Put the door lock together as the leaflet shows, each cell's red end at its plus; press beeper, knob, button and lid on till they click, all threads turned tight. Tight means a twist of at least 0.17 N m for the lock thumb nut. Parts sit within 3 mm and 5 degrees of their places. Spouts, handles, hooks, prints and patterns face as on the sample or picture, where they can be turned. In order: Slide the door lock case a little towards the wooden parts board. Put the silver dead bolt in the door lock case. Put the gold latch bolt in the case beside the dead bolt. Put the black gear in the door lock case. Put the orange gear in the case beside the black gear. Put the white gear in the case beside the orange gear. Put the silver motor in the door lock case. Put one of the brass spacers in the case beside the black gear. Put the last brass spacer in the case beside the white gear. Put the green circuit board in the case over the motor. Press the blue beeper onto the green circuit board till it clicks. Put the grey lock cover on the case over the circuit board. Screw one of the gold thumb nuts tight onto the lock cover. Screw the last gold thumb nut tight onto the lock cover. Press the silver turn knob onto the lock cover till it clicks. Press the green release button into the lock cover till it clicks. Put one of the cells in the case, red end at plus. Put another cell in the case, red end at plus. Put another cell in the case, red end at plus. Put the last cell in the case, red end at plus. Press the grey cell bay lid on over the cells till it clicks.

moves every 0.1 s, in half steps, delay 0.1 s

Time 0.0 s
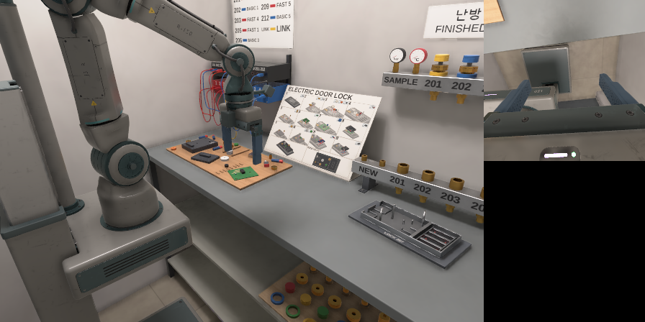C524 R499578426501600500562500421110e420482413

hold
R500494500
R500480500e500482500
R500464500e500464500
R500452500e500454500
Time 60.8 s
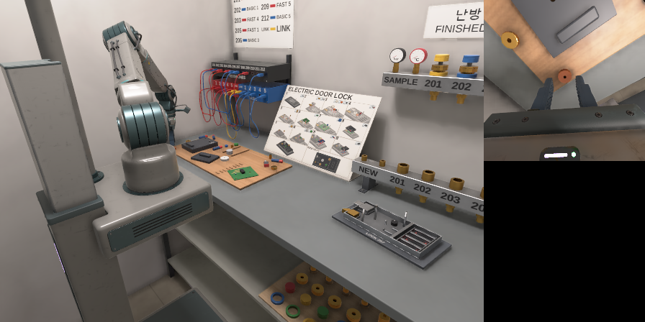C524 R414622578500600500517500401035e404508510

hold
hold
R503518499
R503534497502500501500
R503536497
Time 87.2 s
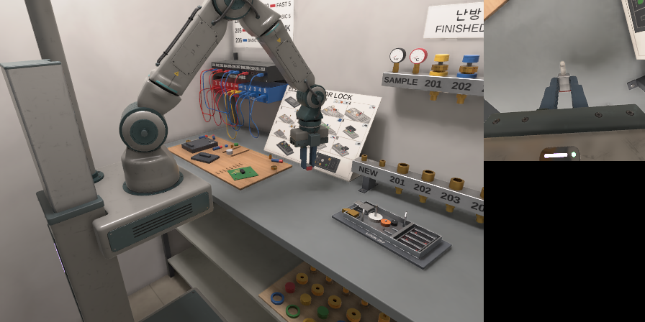C524 R555610470500600500596500530018e496487452

R561494408500486500500
R563494409498488499500
R563496409498488499500
R563498409501486498500
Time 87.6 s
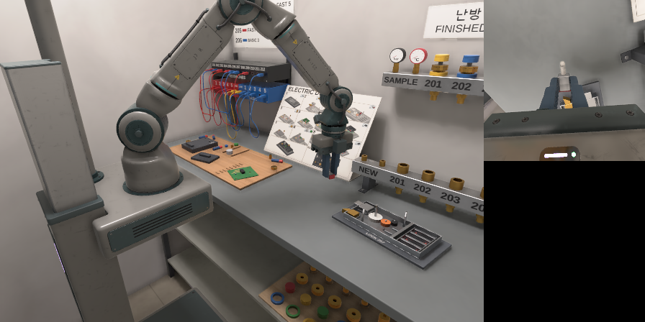C524 R568608450500600500592500538018e503491441

R561500408501486498500e530528453
R561500408500486500500e530532457
R560504410500486500500
R561508408500488500500
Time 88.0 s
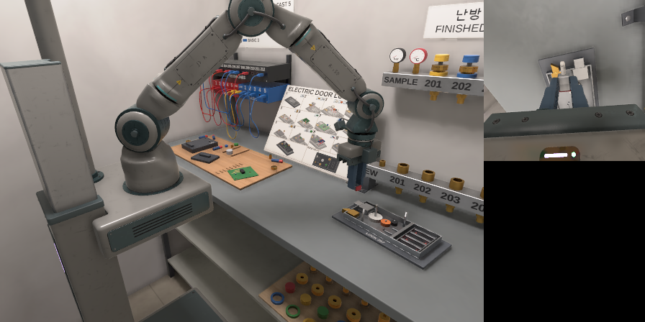C524 R580609431500600500588500548018e509498431

R561512408498488499500
R558522416498488499500
R548540429501488498500
R535552448501492498500
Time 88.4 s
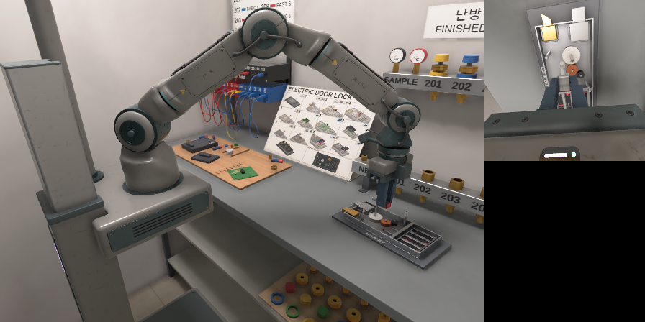C524 R591612414500600500584500555018e515507423

R517550474
R506538495
R499518502
hold
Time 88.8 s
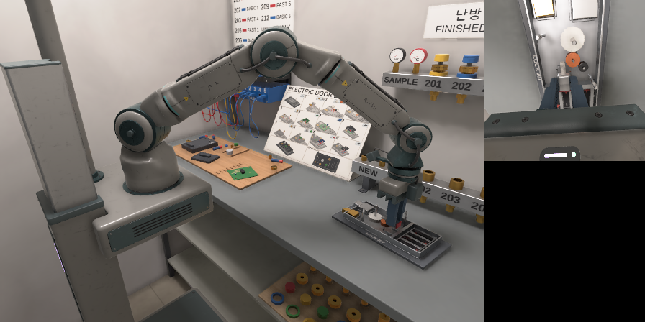C524 R594622409501600500582500557018e520516418

hold
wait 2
R499502502
R497504501501500503500
R498506499
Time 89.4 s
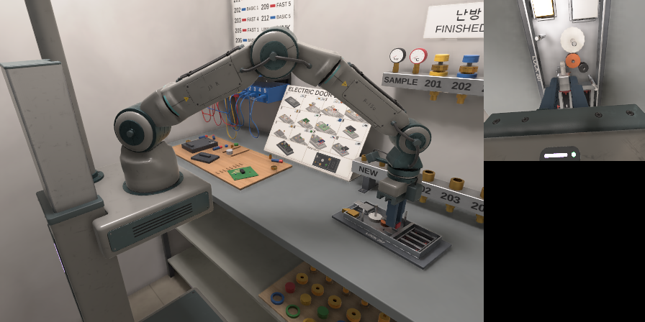C524 R594622410500600500582500557018e520517418

R501510498
R500512500
R499512502
R500510500
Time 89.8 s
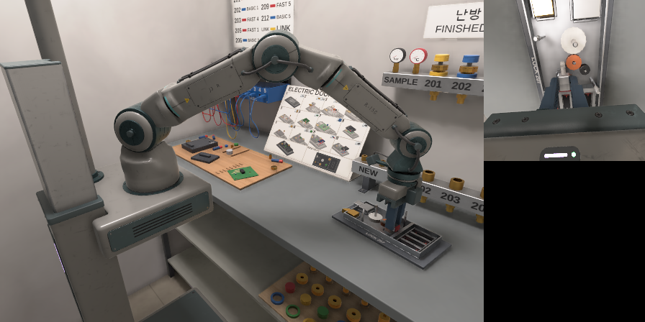C524 R594624409500600500582500557018e520518418

R500510500
R500510500
R500510500
hold
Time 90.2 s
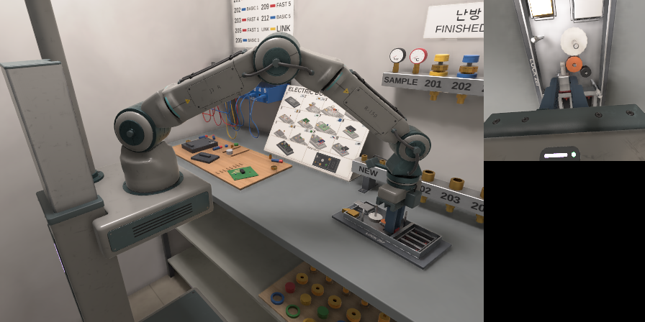C524 R594626409500600500582500557018e521519418

hold
hold
hold
R500502500
hold
R500504500
hold
hold
R500500500
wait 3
R500500500500500500510
R500500500500500500504
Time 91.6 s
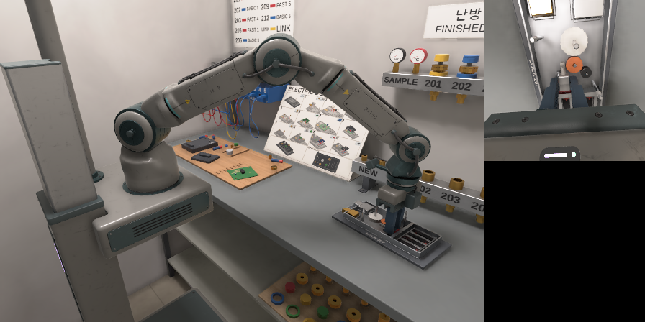C524 R594627409500600500582500557018e521520418

R500498500
R500480500
R498458506
R485442527500508500500
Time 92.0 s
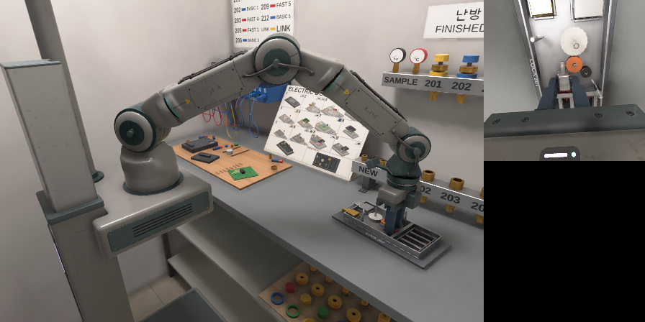C524 R594624409500600500582500557022e520517418

R470440555500516500500
R458452579500522500500
R451468589500526500500
R449480595500528500500
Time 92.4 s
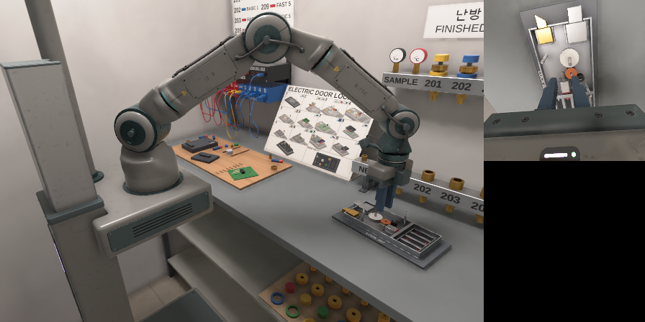C524 R588614422500600501589500546022e514504427

R449484595500528500500
R448488597500528500500
R448492597499528502500
R448494597499528502500
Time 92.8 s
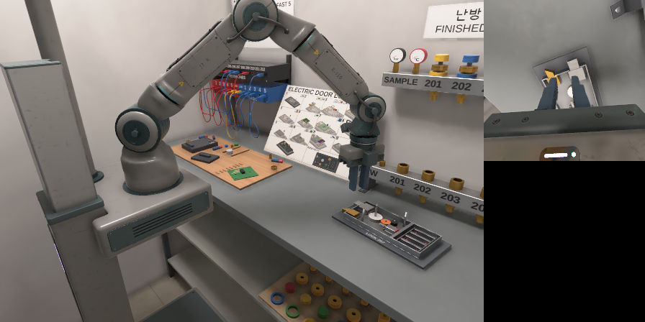C524 R578611440501600501596499529022e509497436

R448496597500528500500
R448498597500528500500
R448498597500528500500
R448500597500528500500
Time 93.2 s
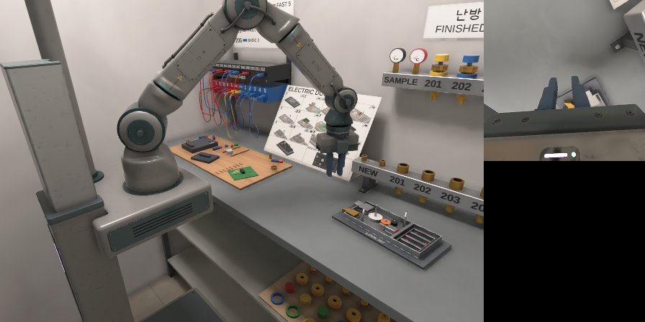C524 R566610463500600500600500507022e501491452

R448500597500528500500e469490566
R448504597500528500500
R449504599500528500500
R448506597500528500500
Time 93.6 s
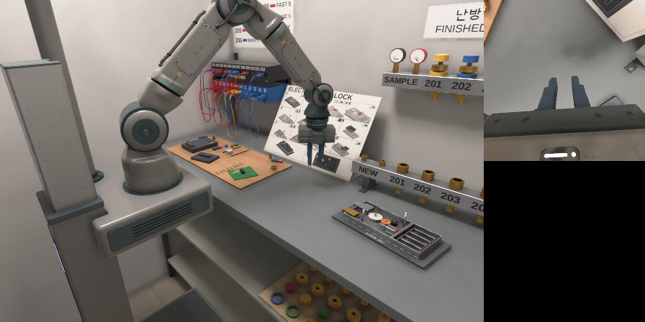C524 R555610484501600500599499486022e495490465

R448506597500528500500
R448508597500528500500
R450510597500528500500
R451512596502528501500
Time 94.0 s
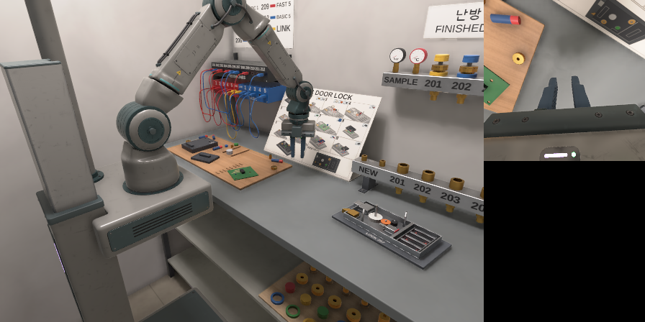C524 R544612504501600500594499466022e488491478

R451514596502528501500
R449516595500528500500
R449520595500526500500
R452524592500526500500
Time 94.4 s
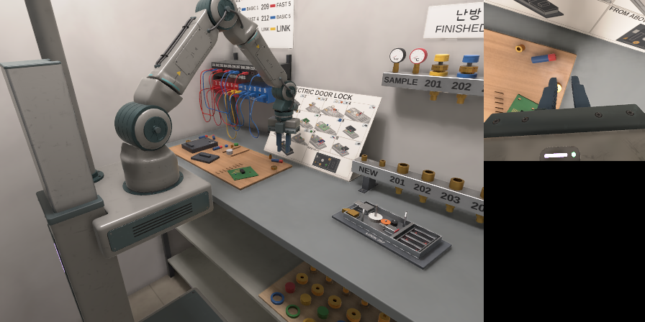C524 R534615525500600500585500448022e482495490

R459530581500524500500
R471532558500516500500
R483528532502510501500e488524530
R494516511e493512515
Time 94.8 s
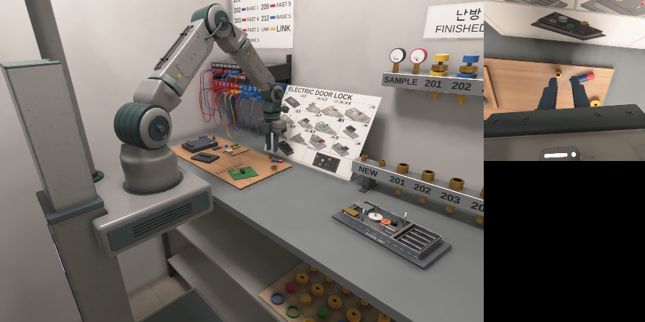C524 R526621540500600500577500436022e478501499

Re497504503
hold
hold
R498510499500500500504
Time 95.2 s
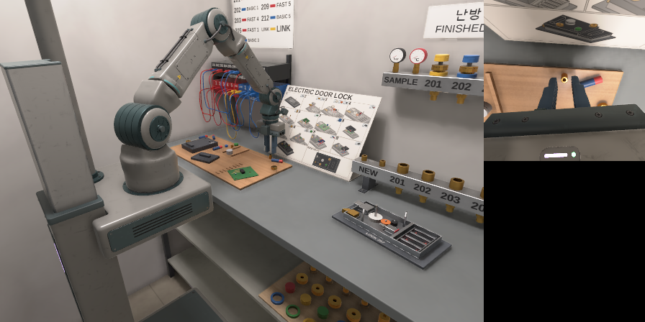C524 R526623541500600501576501435022e477502500

R499520497
R499522497
R500514500
R500508500
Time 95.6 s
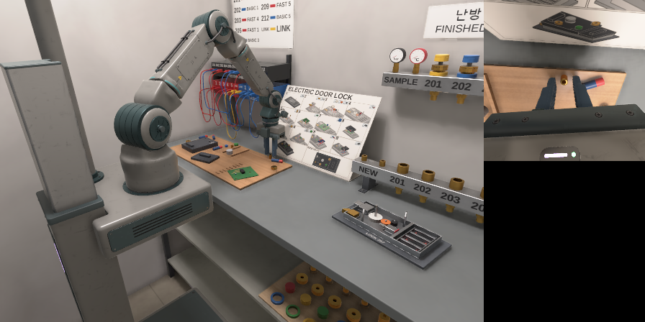C524 R525626540500600501576501435026e478504501

hold
hold
hold
R500500500500500500482
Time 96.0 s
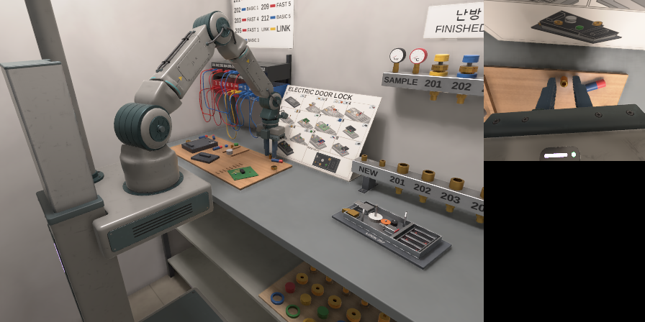C524 R526627540500600501576501435026e479504501

hold
hold
hold
R501488496
R506470489
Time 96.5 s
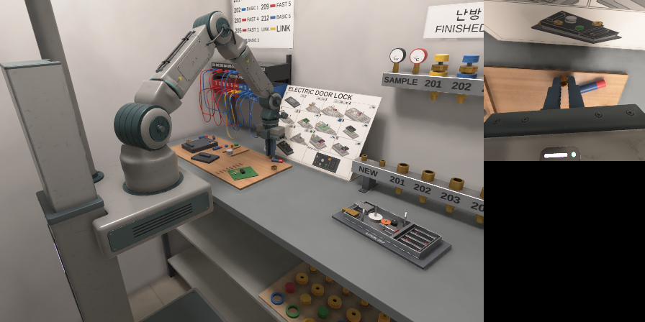C524 R526627540500600501576501435011e478504501

R521456467
R538452439500498500500
R554458416
R559466408500498500500
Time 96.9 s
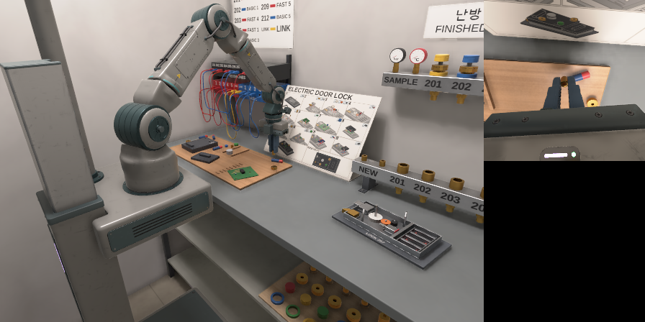C524 R530619534500600501576500435011e479499495

R559474406
R560478404500498500500
R562480404
R562482404498498499500
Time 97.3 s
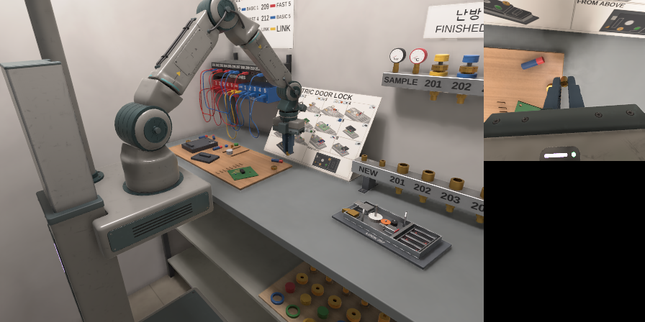C524 R544612511500600501577500436011e487492481

R560486404498498499500
R560488404500498500500
R563488402500498500500
R563490402
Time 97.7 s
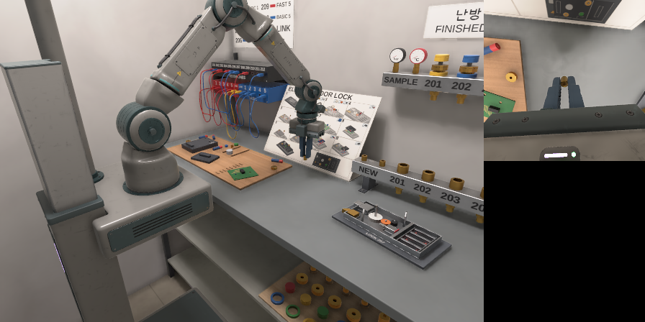C524 R557609491500600501578500437011e494492470

R562492404500498500500
R562492404500498500500
R563494402
R563496402498498499500e536520459
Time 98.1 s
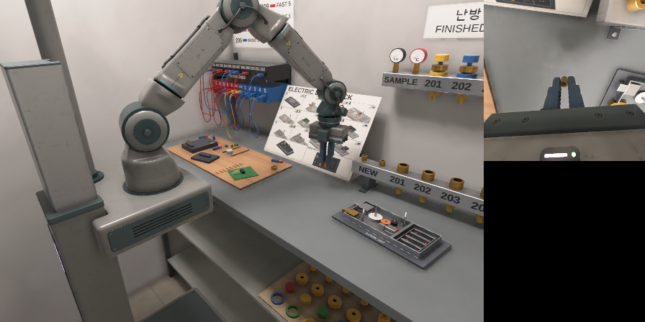C524 R570608470500600501579500438011e502495459

R563496402e537524457
R562498404500498500500e538528453
R563500402501498498500e539534450
R563500402501498498500e539538450
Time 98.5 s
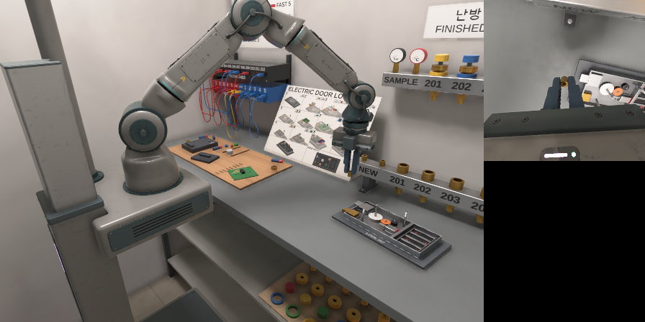C524 R581607452500600500580500440011e508499452

R562502404500498500500
R562504404500498500500
R561510406
R558512409501498498500
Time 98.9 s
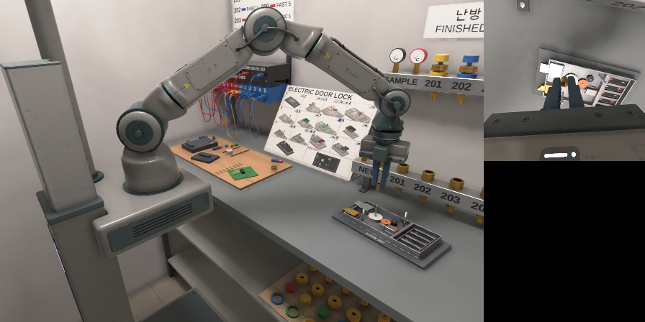C524 R594607431500600501581500441011e516508441

R546518427
R530522453498498499500
R515518480
R506508494
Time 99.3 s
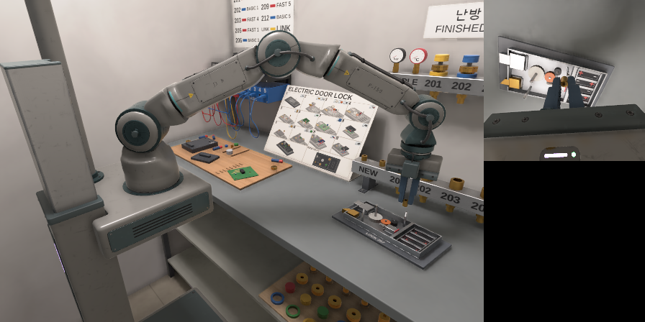C524 R604611415501600500581500442011e523521431

hold
hold
hold
R499500502
R497502501
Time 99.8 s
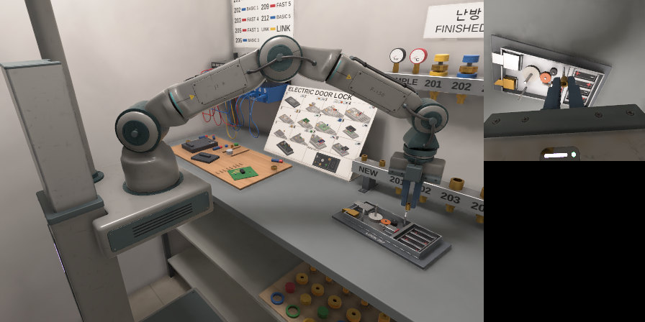C524 R605612415501600500581499442011e523521431

R498506499
R500508500
R500510500
R500512500
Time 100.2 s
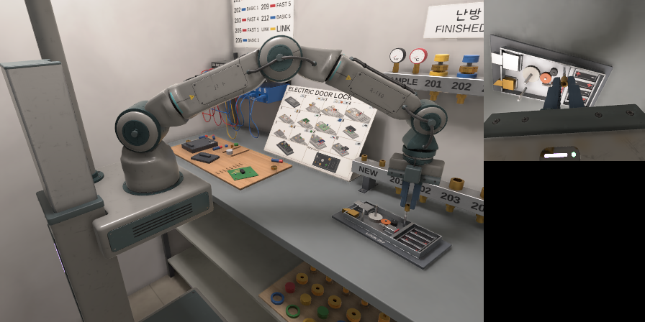C524 R604613415501600500581499442011e524522431

R500512500
R500512500502500501500
R500512500
R498512499
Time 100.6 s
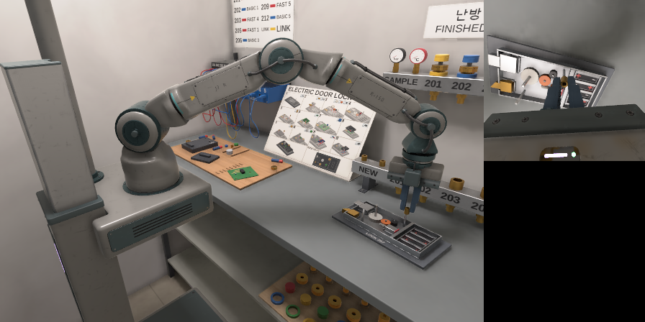C524 R604616415501600501581500442011e524524430

R500510500
R500510500
R500512500
R500512500
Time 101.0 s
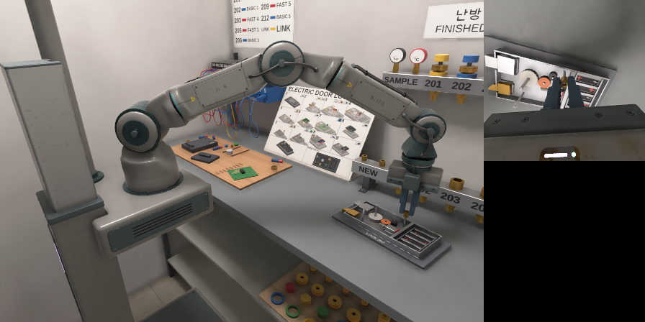C524 R604618415501600501581500442011e525525430

R500512500
R500512500
R500512500
R500512500
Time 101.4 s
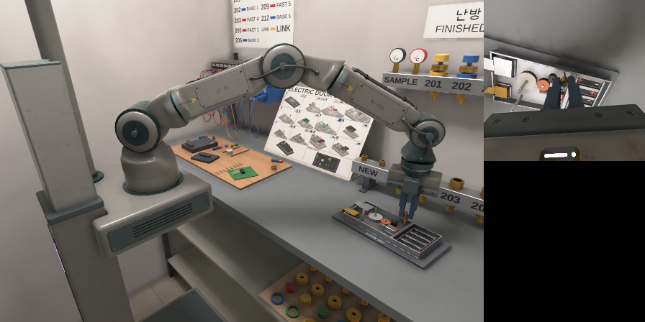C524 R604621415501600501581500442011e525526430

R500510500
R500510500
R500510500
R500512500
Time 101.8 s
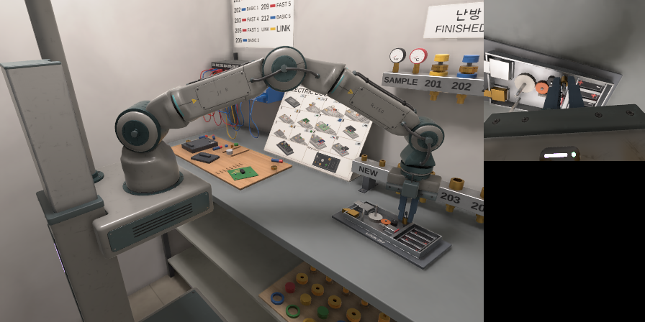C524 R604623415501600501581500442011e526528430

hold
R498504499
hold
hold
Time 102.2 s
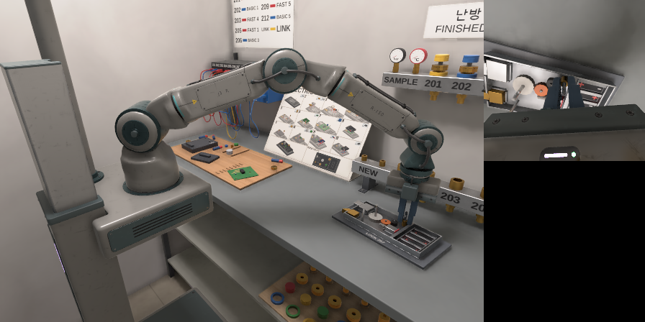C524 R604625415501600501581500442011e526528430

R500502500500500500504
hold
hold
hold
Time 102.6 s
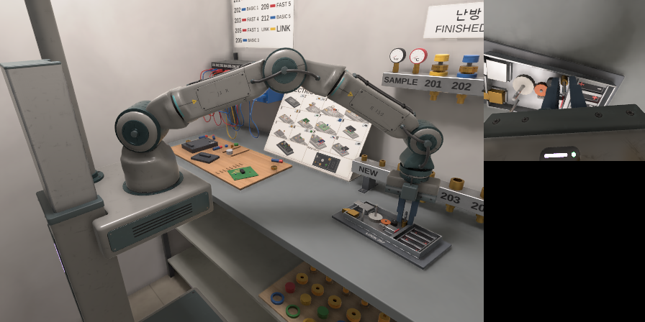C524 R604625415501600501581500442015e526528430

R500500500
R500482500
R499456502
R489430513
R476418530
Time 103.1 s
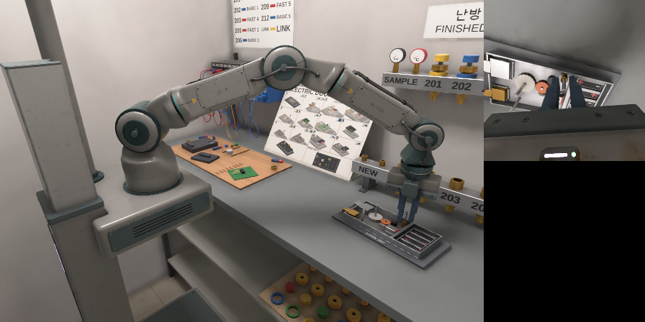C524 R604619415501600501581500442015e524523431

R455432555
R440456575501500498500
R430476587503502499500e451424554
R427484590
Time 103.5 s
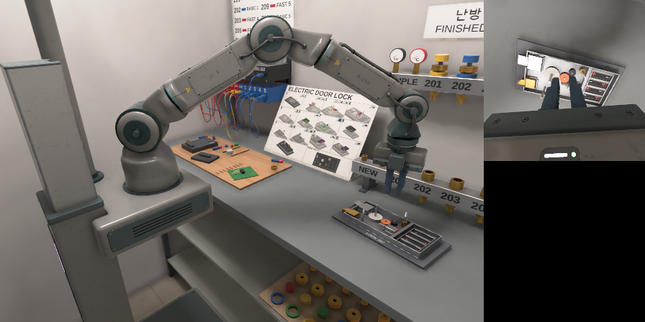C524 R594607428502600501581499442015e515505440

R427488590
R430492589503500499500
R430494589
R429496591
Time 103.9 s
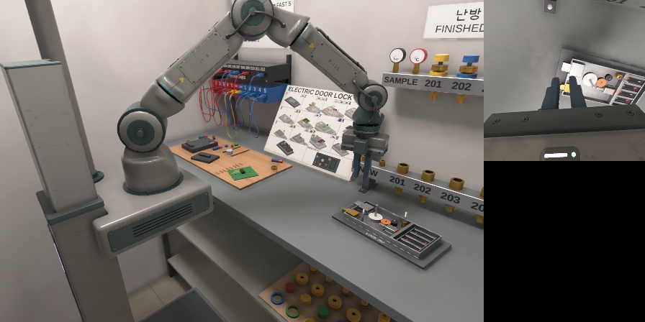C524 R579605447503600503581499441015e504494449

R428496593502500501500
R427498590503502499500
R428500588
R429500591
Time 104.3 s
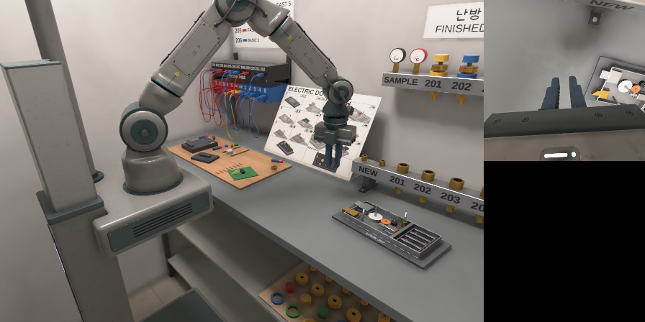C524 R564604466504600504580499440015e495487458

R431502591502500501500
R430504589503500499500
R430504589
R429504591503500499500
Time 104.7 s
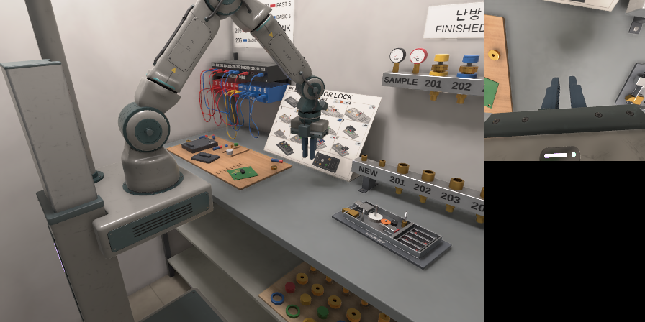C524 R550605485505600505580499440015e486483466

R429504591e459492544
R430506589502502501500e458496545
R430508589503502499500
R430508589
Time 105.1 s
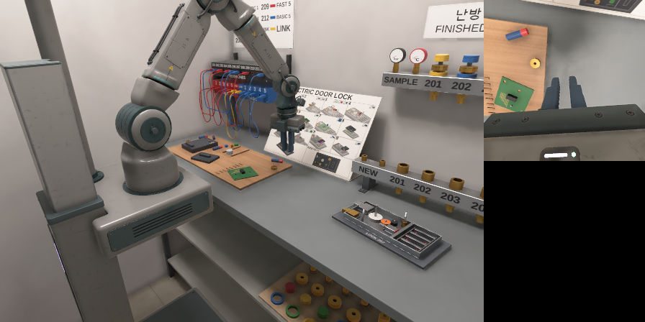C524 R535606505505600506580500440015e477482475

R430508589
R431510591503500499500
R431510591
R430510589503502499500
